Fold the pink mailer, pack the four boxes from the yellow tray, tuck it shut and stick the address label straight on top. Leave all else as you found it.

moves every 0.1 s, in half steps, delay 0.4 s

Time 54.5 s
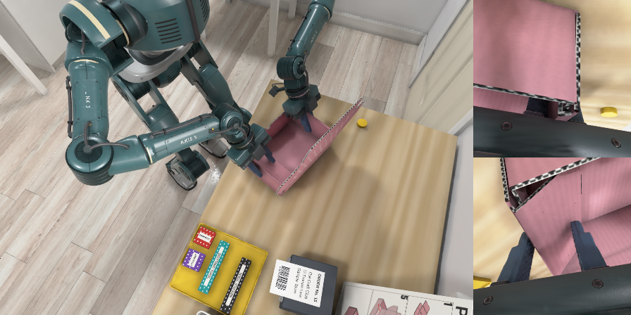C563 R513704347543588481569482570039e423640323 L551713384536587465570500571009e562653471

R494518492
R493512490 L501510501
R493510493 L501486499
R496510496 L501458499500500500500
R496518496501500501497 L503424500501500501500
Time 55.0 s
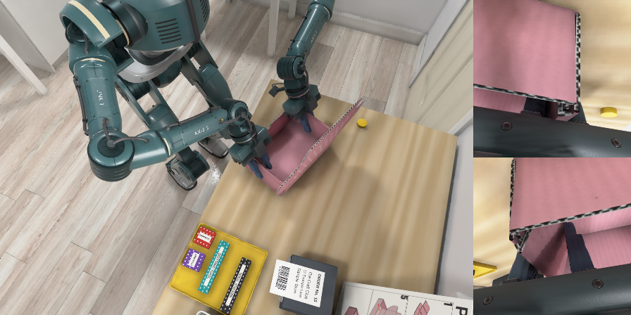C563 R512709346536586464571500571025e432641325 L551713384535587465570500571017e562653471

R497528497 L500410506507500507500e510448501
R497538497 L512412522516500515500
R497542497 L522422543523500522500
R499538499 L530440564526500525500
R497540500 L537456577526500528500
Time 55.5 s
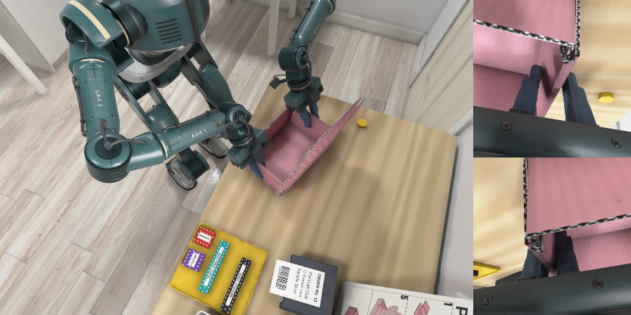C563 R511710345537586464570499571009e431641325 L551702384534588467570500571026e563649471

L541466578526500528500
R499534499501498501517 L541468576526500525500
R499518499 L534472563522500521500
R499500499500500500500 L525478546516500515500
R500496497e499494499 L513488524509500508500
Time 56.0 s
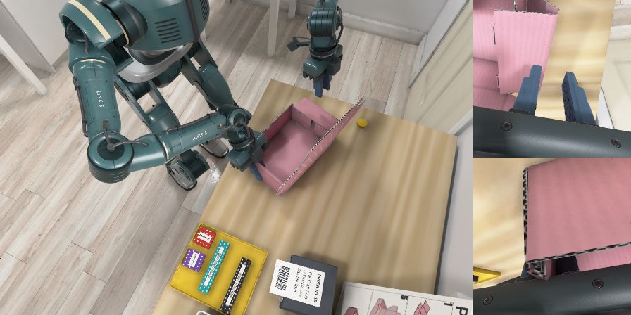C563 R510713344536586464571500571009e431643325 L558685400514598486570500571026e565638480

Re499494499 L504496507
R500500497
hold
L500502500
hold
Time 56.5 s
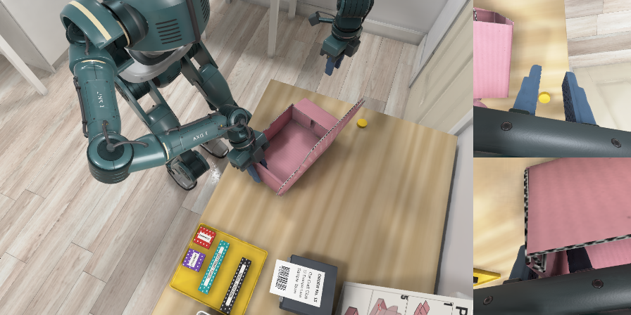C563 R510713345535587466570500571026e431643325 L564679413500600500571500571026e565635487

hold
hold
hold
L500502500
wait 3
R501480499
R501456499
R501434499
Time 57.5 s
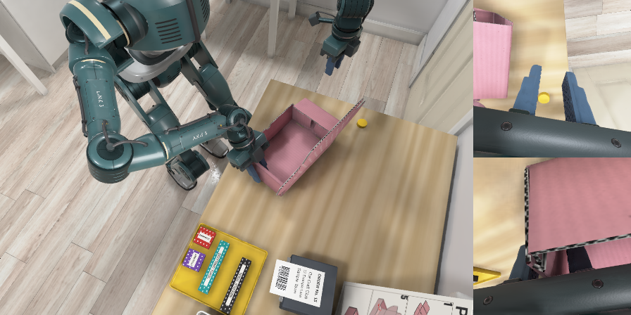C563 R510713344535587465570500571026e431642325 L564679413500600500570500571026e565635487

R499422499500498500531e489456495
R488416489499482504500e469446492 Le501498501
R474424475497464511500
R457454458496444518500
R447486446496428524500e412472493
